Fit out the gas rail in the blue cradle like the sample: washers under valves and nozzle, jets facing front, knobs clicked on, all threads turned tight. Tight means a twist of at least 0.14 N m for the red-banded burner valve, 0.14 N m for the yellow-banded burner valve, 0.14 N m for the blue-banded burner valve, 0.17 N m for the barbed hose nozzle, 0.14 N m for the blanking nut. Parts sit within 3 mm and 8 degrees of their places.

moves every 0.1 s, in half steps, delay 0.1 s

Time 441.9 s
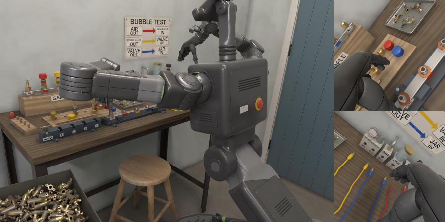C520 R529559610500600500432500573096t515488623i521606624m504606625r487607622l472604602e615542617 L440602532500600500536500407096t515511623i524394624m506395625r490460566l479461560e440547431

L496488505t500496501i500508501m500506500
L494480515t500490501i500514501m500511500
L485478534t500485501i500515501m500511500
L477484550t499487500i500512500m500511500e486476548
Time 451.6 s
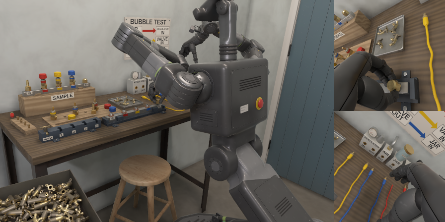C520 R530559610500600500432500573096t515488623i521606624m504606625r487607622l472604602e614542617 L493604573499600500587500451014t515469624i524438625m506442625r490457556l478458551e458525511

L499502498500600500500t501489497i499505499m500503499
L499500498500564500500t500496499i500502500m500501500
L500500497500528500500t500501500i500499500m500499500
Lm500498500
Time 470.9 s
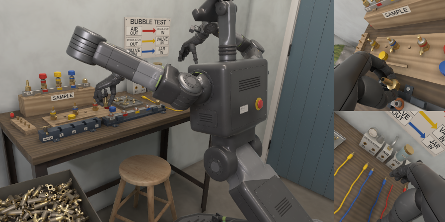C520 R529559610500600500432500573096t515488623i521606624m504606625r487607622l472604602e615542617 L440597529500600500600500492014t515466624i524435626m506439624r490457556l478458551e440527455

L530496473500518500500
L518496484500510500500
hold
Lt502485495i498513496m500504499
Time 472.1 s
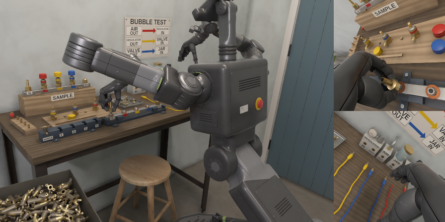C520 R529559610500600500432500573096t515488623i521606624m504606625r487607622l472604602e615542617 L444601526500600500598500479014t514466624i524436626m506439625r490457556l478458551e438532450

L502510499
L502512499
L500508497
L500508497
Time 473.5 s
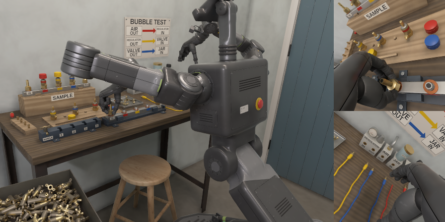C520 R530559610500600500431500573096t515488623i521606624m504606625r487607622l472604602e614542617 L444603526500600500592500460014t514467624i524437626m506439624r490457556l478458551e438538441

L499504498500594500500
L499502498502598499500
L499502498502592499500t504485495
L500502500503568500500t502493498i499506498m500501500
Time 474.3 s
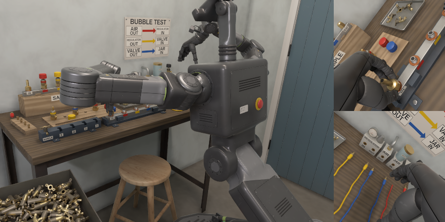C520 R529559610500600500432500573096t515488623i521606624m504606625r487607622l472604602e614542617 L443604526500600501531501405017t514469625i524435626m506438624r490457556l478458551e443549424

Lt500503500i500497500m500496500
Lt501510500i500492500m500491501r500501502l500500502
Lm500491501r500502506l501502505
Li499496500m500494501r500502504l500502503
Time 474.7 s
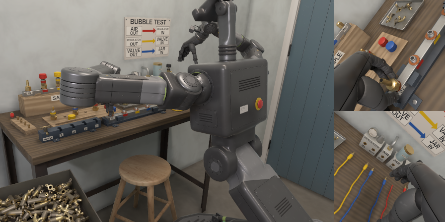C520 R529559610500600500432500573096t515488623i521606624m504606625r487607622l472604602e614542617 L443604526500600501530500405029t514475625i524429626m506432625r490458557l478458552e443549424

Lr501503504l501502505
Lr500501505l500500503
hold
Ll500500502
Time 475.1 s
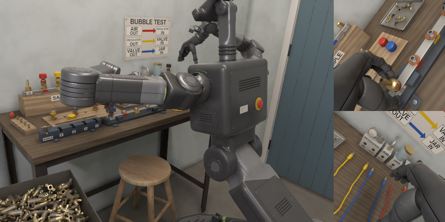C520 R529559610500600500432500573096t515488623i521606624m504606625r487607622l472604602e614542617 L443604526500600501530500405037t515479625i523427626m506428625r490460563l478460557e443549424

Lt500499500i500501500r500500502
L491496512t500503500i500497500m500497500r500500501
L476494528t500499500i500500499m500500499l501500501
L468494541t500505500i500495500m500495500
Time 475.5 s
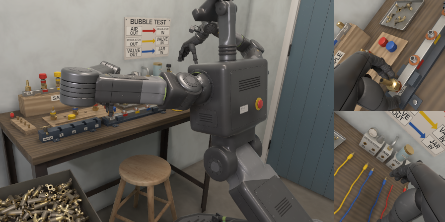C520 R529559610500600500432500573096t515488623i521606624m504606625r487607622l472604602e614542617 L442604527500600501530500405038t514480625i523426626m506426625r490460566l478460559e442547427

L473496545t501500500i500499500m500499500
L492496546500500500500t501502499i500495500m500495500
L516496545t502497499i500499500m500498500l500501500
L533496531t503505499i500494500m500494500e492478536
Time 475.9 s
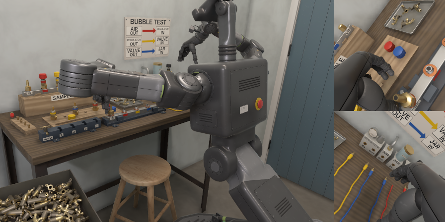C520 R529559610500600500432500573096t515488623i521606624m504606625r487607622l472604602e614542617 L437603536501600500530500405046t513484624i523423626m506423625r490460566l479460559e439543436

L538498504t503503500i500498500m500497500
L533498481t502509500i500495500m500495500
L521500467t502511500i500495500m500495500
L501500462t501514500
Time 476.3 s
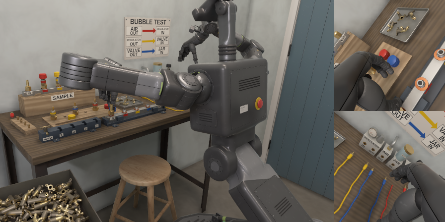C520 R530559610500600500432500573096t515488623i521606624m504606625r487607622l472604602e615542617 L444603538501600500530500405050t517483624i523419626m507418625r490460566l479461559e439543436

L481500464t497514500
L469500478t495510500
L464500499t495504500
L472500519t498496500
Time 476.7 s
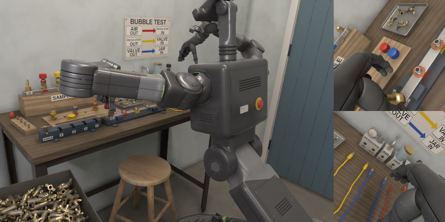C520 R529559610500600500432500573096t515488623i521606624m504606625r487607622l472604602e615542617 L440603532501600500531500405069t516499624i523415626m507415625r490460566l479461559e440545431

L484500532t499493500
L503498535
L524496532t502492501
L536496515t505492501e497486522
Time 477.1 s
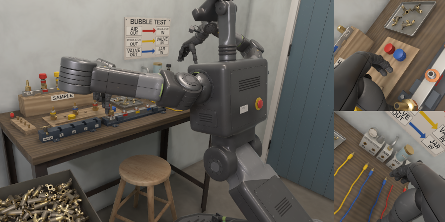C520 R529559610500600500431500573096t515488623i521606624m504606625r487607622l472604602e614542617 L437604538501600500530500405065t510495624i523415626m507415625r490460566l479461559e438543438

L542498493t508495501e502494499
L534498472t508500500e507504480
L520500460t507505500
L497500460t503509500
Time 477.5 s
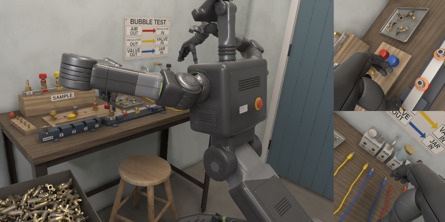C520 R530559610500600500432500573096t515488623i521606624m504606625r487607622l472604602e615542617 L444603537500600500530500405052t518482624i523415626m507415625r490460566l479461559e439543435

L478502467t498512500
L466502485t495511500
L465502503t492508500
L472500523t491502500
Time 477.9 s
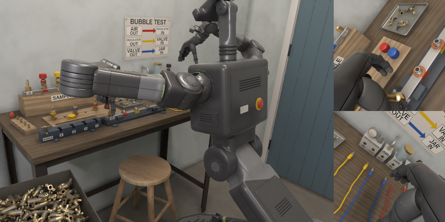C520 R530559610500600500432500573096t515488623i521606624m504606625r487607622l472604602e615542617 L440604532501600500531500405067t522497624i523415626m507415625r490460566l479461559e440545432

L485498536t492497500
L506496535t495493500
L530496527t499492500
L540496507t503491501e499488516
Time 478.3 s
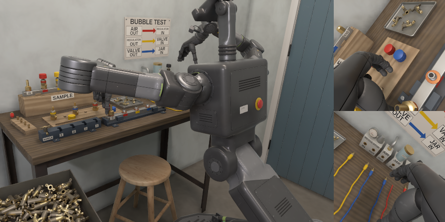C520 R529559610500600500432500573096t515488623i521606624m504606625r487607622l472604602e614542617 L438604538501600500530500405067t508497623i523415626m507415625r490460566l479461559e438543438

L542498486t508494501
L531500467t511499501
L516502458t511506501
L495504456t508514501
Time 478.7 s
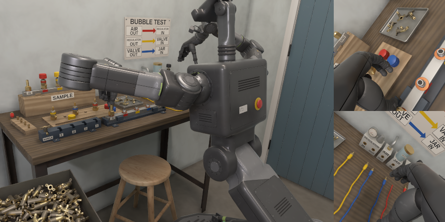C520 R529560611500600500432500573096t515488623i521606624m504606625r487607622l472604602e615542617 L444603538501600500529500404048t515478624i523415626m507415625r490460566l479461559e439543435

L474502465t501517500
L462502486t496516500
L463502510t492510499
L477500530t492503499
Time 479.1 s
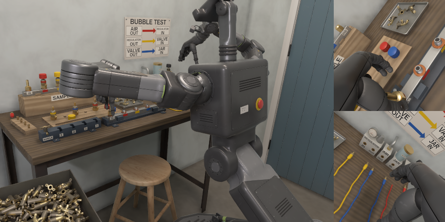C520 R530559609500600500431500573096t515488623i521606624m504606625r487607622l472604602e614542617 L439604532501600500531500405068t522498624i523415626m507415625r490460566l479461559e440545432

L494498539t492497500
L515496534t496494500e491480539
L536496521t500493500
L544496499t504492501
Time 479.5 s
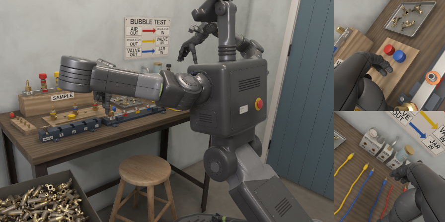C520 R529559610500600500431500573096t515488623i521606624m504606625r487607622l472604602e614542617 L438604539501600500530500405068t508498623i523415626m507415625r490460566l479461559e438542439

L542500479t509495501
L528502464t513501502
L514504455t515509501
L497504455t515517501
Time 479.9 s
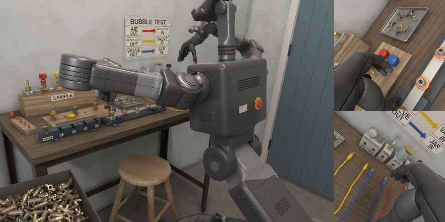C520 R529560611500600500432501573096t515488623i521606624m504606625r487607622l472604602e615542617 L442603538501600500529500404044t508474623i523415626m507415625r490460566l479461559e439543435

L483508463t513526501
L476510478t508535500
L477510492t502539499
L486510508t496541497
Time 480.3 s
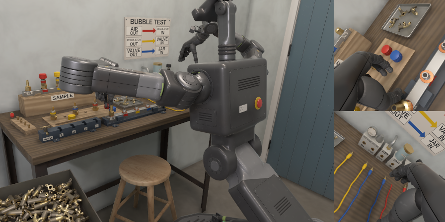C520 R530559611500600500432500573096t515488623i521606624m504606625r487607622l472604602e615542617 L438603536501600499530499405043t527473624i523415626m507415625r490460566l479461559e439544435

L502508519t492539496e493490530
L522506516t491533495e495488526
L540504503t492526496
L541504482t495521496
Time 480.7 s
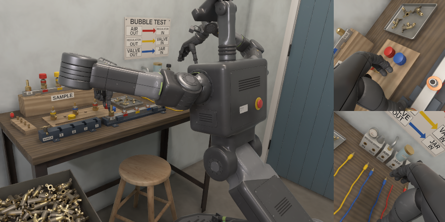C520 R529559610500600500431500573096t515488623i521606624m504606625r487607622l472604602e615542617 L439604540500600500531500405063t518493624i523415626m507415625r490460566l479461559e438541439

L535504464t500518497
L520506450t502516497
L501506447t500514497
L479500468t499497500
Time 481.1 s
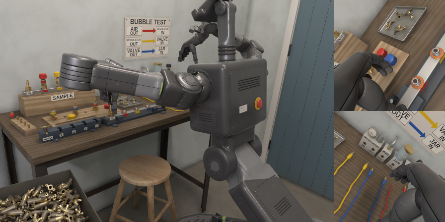C520 R530559610500600500431500573096t515488623i521606624m504606625r487607622l472604602e615542617 L444604535500600500531500405075t517505622i523415626m507415625r490460566l479461559e440544433

L467500489t499489502
L468500511t498489502
L475498526t498492502
L492498533t499495501
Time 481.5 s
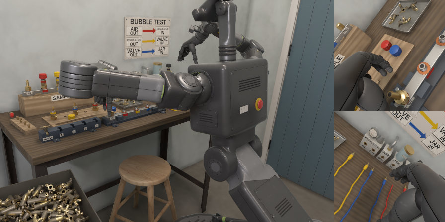C520 R529559610500600500432500573096t515488623i521606624m504606625r487607622l472604602e614542617 L438605533501600500530500405068t515498624i523415626m507415625r490460566l479461559e440545433

L510496537t500496501m500501500e489478543
L529498526
L544496505t505493501i500503500m500503500r500500499l500500499
L544500479t507490500i500506499m500505499r500500497l501500497
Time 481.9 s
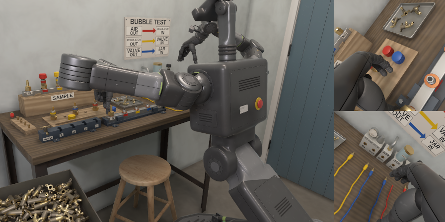C520 R529559610500600500432500573096t515488623i521606624m504606625r487607622l472604602e615542617 L439604539500600500530500405062t507492624i523415626m507415625r490460566l479461559e438542439

L537502460t509488499i500510499m500509498
L521502442t507493499i500511499m500512499r500500497l501499497
L503502428t502510501i500502501m500503501r500500502l500500502
L493500440t497515502r500500502l500500502
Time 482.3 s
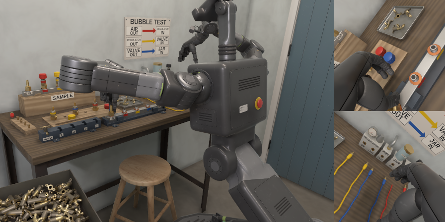C520 R530559610500600500432500573096t515488623i521606624m504606625r487607622l472604602e615542617 L445604533501600500530500405028t520470622i523426625m507426624r490460563l479461556e441546429

L492502466t493518502
Lt497507500r500499502l500500502
Lt499500500
Lt500497500
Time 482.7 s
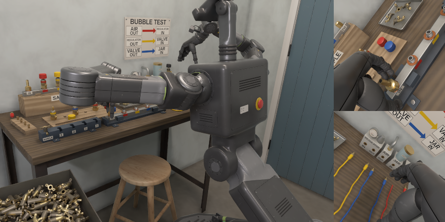C520 R529559610500600500431500573096t515488623i521606624m504606625r487607622l472604602e614542617 L444605526501600500531500405048t515487624i523423626m507423625r490460566l479461559e443548425

Lt500497500
hold
Lt500499500
hold
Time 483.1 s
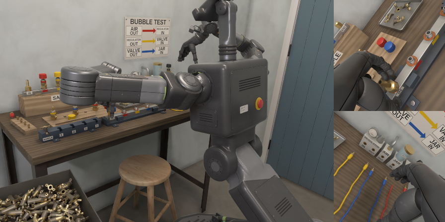C520 R529559610500600500432500573096t515488623i521606624m504606625r487607622l472604602e615542617 L444605526501600500530500405045t515484624i523423626m507423625r490459566l479461560e443548425

hold
hold
L502498499500492500500t500497500i500505500m500503500
L500498500500484500500t500495500i500506500m500505500
L501498502500486500500t500495500i500506500
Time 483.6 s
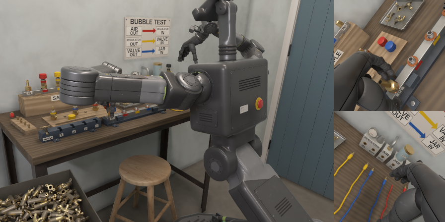C520 R529559610500600500432500573096t515488623i521606624m504606625r487607622l472604602e615542617 L444605526501600500536500407040t515481624i523427626m507426625r490459566l479461560e443548425

Lt500495500i500507500m500505500
Lt500496500i500507500m500505500
Lt500496500i500507500m500505500
Lt500495500i500507499m500505500
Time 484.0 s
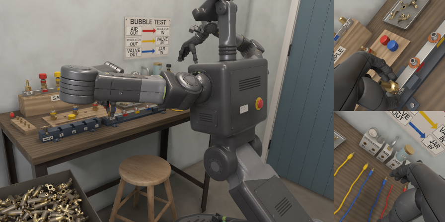C520 R529559610500600500432500573096t515488623i521606624m504606625r487607622l472604602e615542617 L444605527501600500538500407028t515476625i523435626m506432625r490459566l479461560e442548426

Lt500495500i500507499m500505500
Lt500495500i500502500m500505500
Lt500495500m500505500
Lt500500499m500505500
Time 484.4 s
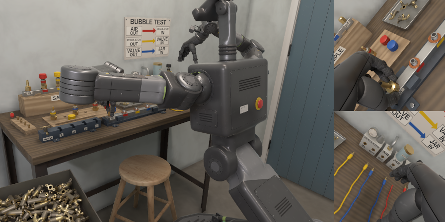C520 R529559610500600500432500573096t515488623i521606624m504606625r487607622l472604602e615542617 L444605527501600500538500407019t515472625i524438626m507437626r490459566l479461560e442548426

Lt500493498i499505498m500503498r500500499l500500499
Lt502480494i498512496m499508496r500500497l500500498
Lt503469488i497517494m499514493l501500497
Lt504467486i497517493m499515493r500500497
L500496497501504502500i497517493m499516492r500500497l501499497
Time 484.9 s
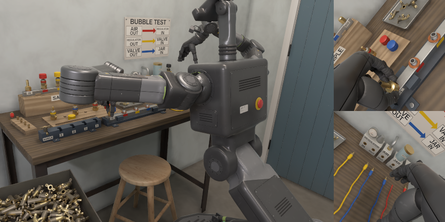C520 R529559610500600500432500573096t515488623i521606624m504606625r487607622l472604602e615542617 L444605527501600500538500407015t516469624i523440625m506438625r490460564l479461558e442548426

L499496498501520502500t502472488i498515494m499515493r500500497
L499496498500536500500t501477492i498513496m500512495r500500497l501499498
L499496498500540500500t501474490i498515495m500514494r500500497l500500498
L500496500500534500500t500471488i497516494m500515493l500500498
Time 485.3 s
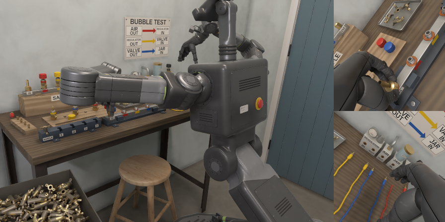C520 R529559610500600500432500573096t515488623i521606624m504606625r487607622l472604602e615542617 L444605527501600500522500403014t517468624i524440625m506438625r490460561l479460555e443549425

L502496499500520500500t500470487i497517493m499516492r500499497l500500498
Ll500499498
L500496500501502502500t499473489i497515494m500514493
Lt498479493i498511496m500511495r499499498l500499499
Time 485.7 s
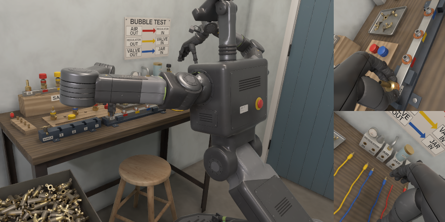C520 R529559610500600500432500573096t515488623i521606624m504606625r487607622l472604602e615542617 L444605527501600500511500401013t517468624i524441625m505439625r490459557l479459552e443549425

Lt498477491i497512495m500512494l500499499
L502496499500506500500t499472488i497514494m499514493r500499499
L500498497500532500500t500469486i496516493m500516492r500499499
L499496498500560500500
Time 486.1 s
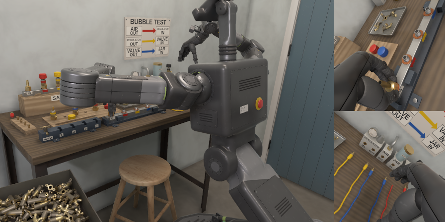C520 R529559610500600500432500573096t515488623i521606624m504606625r487607622l472604602e615542617 L444605527500600500507500400013t516468624i524441625m505438625r490458556l478458551e443549425

L499496498500568500500t499473489i497514494m500514493
L500496500502560499500t500470487i497516493m499516492
L500496500502538499500
Lt499470487
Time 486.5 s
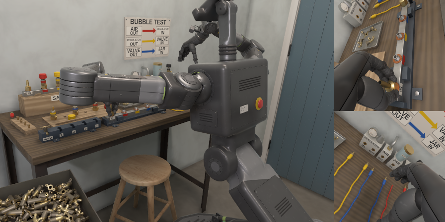C520 R529559610500600500432500573096t515488623i521606624m504606625r487607622l472604602e615542617 L444605526501600500465500406013t516468624i523441625m506439625r490457556l478458551e441549429

hold
hold
hold
L500496500501526502500
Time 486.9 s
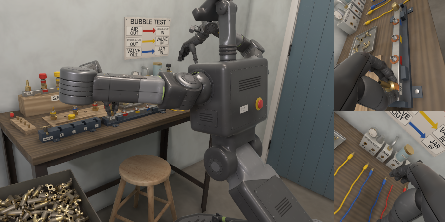C520 R529559610500600500432500573096t515488623i521606624m504606625r487607622l472604602e615542617 L444605526501600500462500407013t516468624i523441625m506439625r490457556l478458551e441549429

L499496498501552502500
L500496500500562500500
L498496501500558500500e483490548
L500496500500550500500
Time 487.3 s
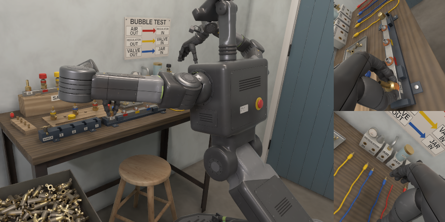C520 R529559610500600500432500573096t515488623i521606624m504606625r487607622l472604602e615542617 L444605526501600500435500424013t516468624i523441625m506439625r490457556l478458551e438549436

L500496500503540500500
L500496500502524499500
hold
hold
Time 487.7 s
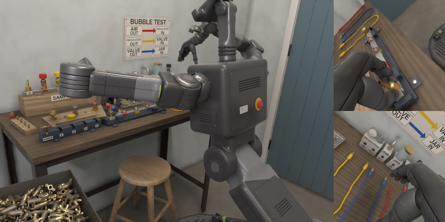C520 R529559610500600500432500573096t515488623i521606624m504606625r487607622l472604602e614542618 L444605526501600500419501442013t516468624i523441625m506438625r490457556l478458551e437548440

L501496502500532503500t498470487i498515494
L501496502501564502500
L500496503500572500500e487492570
L500496503500560500500
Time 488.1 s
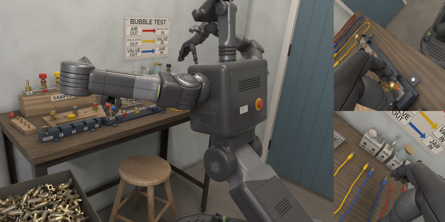C520 R529559610500600500432500573096t515488623i521606624m504606625r487607622l472604602e614542617 L444605526501600500406501466013t515468624i524441625m506438625r490457556l478458551e435548449

L501496502501536502500
hold
hold
L501496502500528500500
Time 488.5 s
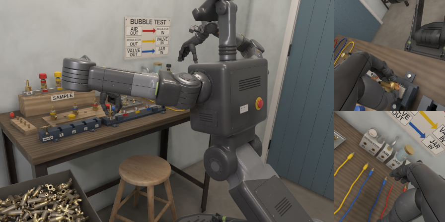C520 R529559610500600500431500573096t515488623i521606624m504606625r487607622l472604602e615542617 L443605526500600500401500486013t516468624i524441625m506438625r490457556l478458551e434548453

L501496502500552500500e497490550
L502496503500562500500
L501496502500558500500
L503496500500552500500t495471487
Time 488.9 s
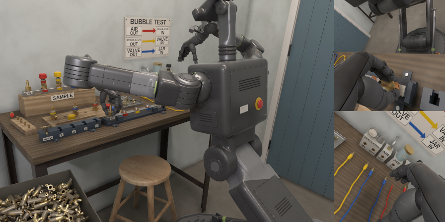C520 R529559610500600500432500573096t515488623i521606624m504606625r487607622l472604602e615542617 L443605526501600500402501518012t518468624i524441625m506439625r490457556l478458551e434547462

L503496500501542502500
L503496500501526502500t493471487
hold
hold
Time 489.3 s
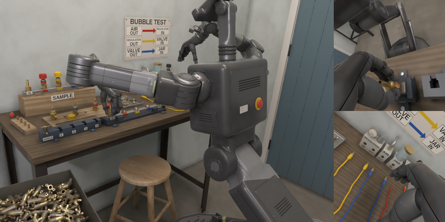C520 R529559610500600500432500573096t515488623i521606624m504606625r487607622l472604602e615542617 L443605526500600501409500541012t519467624i524441625m506439625r490457556l478458551e434547466

L503496500500534500500t492471487e503490528
L503496500500564500500
L501496502498574501500
L501496502500560500500t490471487
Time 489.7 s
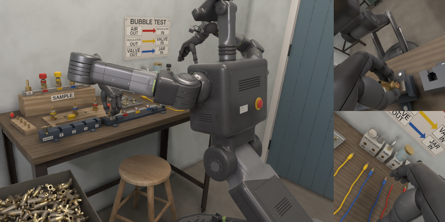C520 R529559610500600500432500573096t515488623i521606624m504606625r487607622l472604602e615542617 L443605526501600500423500564012t519467624i524441625m506439625r490457556l478458551e434546472

L502496499500538500500
L502496499
Lt488472487
hold
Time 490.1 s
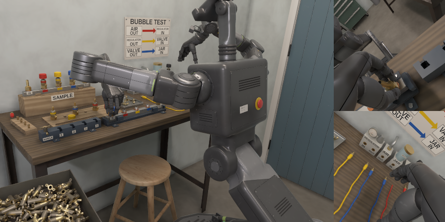C520 R529559610500600500432500573096t515488623i521606624m504606625r487607622l472604602e615542617 L443605526501600500438501578012t520467624i524441625m505439625r490457556l478458551e435546474

Lt494480492i498512495m500512494
Lt496493498i499504499m500504499
Lt500501500i500499500m500499500
Lt500501500i500499500m500498500
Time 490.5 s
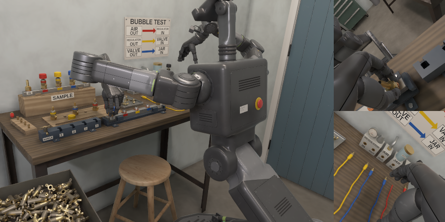C520 R529559610500600500432500573096t515488623i521606624m504606625r487607622l472604602e615542617 L443605526501600500438501579013t520468624i524440625m505439625r490457556l478458551e435546474

Lt499502500i500498500m500498500
Lt499502500i500498500m500498500
Lt498505500i500494500m500494500r500501501l500501501
Lt496510500i500489500m501490500r500503503
